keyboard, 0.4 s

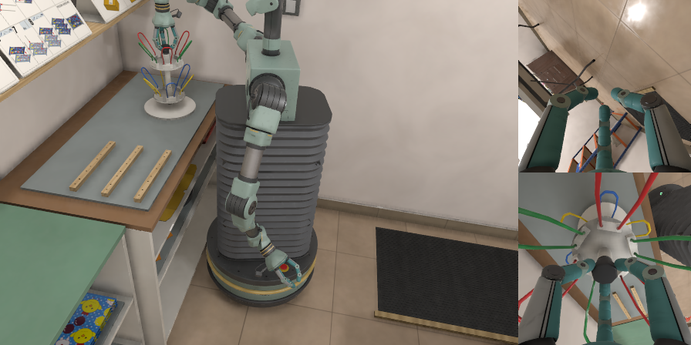R -368 708 1825, 0 100 0, 38 0 -92, 33, tips 0 -24 147, 21 13 147, -21 13 146. L 211 1386 1124, 66 57 -50, -40 82 40, 24, tips 0 20 146, 17 -10 147, -17 -10 146. Base. Camera 1781, 3 60 80, 100 -5 0

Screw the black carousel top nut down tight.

R> e45 x15
